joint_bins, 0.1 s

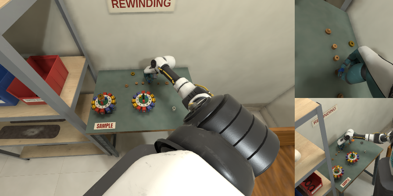R joints 14 40 68 58 -54 -34, 476 -505 833, 1 0 -100, 97 23 1, 1, tips 15 35 125, 16 60 126, 7 43 74, -10 40 66, -21 39 59. Torso joints 436. Base. Head -45 55. Camera 43 -57 1528, 40 -40 -82, -71 -71 0

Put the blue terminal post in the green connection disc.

128 129 129 128 127 129 0 129 130 127 128 126 127 128 128 128 128 128 127 128 128 128 128 128 128 128 128 128
